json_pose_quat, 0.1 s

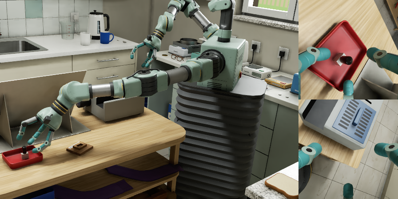R 415 102 222, 32 48 -82, 85 -52 4, 89, tips 0 -53 147, 45 26 147, -45 26 147. L 536 848 66, 43 54 -72, 45 56 69, 65, tips 0 40 146, 34 -20 146, -37 -21 147. Base. Camera -274 1824 703, 32 -88 -35, -93 -36 6
{"right": {"position": [0.415, 0.102, 0.222], "rotation": [0.134, -0.827, -0.472, -0.272], "gripper": 0.089, "thumb": [0.000, -0.053, 0.147], "index": [0.045, 0.026, 0.147], "middle": [-0.045, 0.026, 0.147]}, "left": {"position": [0.536, 0.848, 0.066], "rotation": [0.123, 0.305, 0.875, 0.354], "gripper": 0.065, "thumb": [0.000, 0.040, 0.146], "index": [0.034, -0.020, 0.146], "middle": [-0.037, -0.021, 0.147]}, "base": [0.000, 0.000, 0.000]}

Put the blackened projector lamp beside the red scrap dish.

{"right": {"position": [0.414, 0.102, 0.222], "gripper": 0.090, "thumb": [0.000, -0.053, 0.146], "index": [0.046, 0.026, 0.147]}, "left": {"position": [0.520, 0.830, 0.115], "rotation": [0.120, 0.306, 0.878, 0.348], "gripper": 0.070, "thumb": [0.000, 0.043, 0.146], "index": [0.037, -0.022, 0.146], "middle": [-0.037, -0.022, 0.147]}}
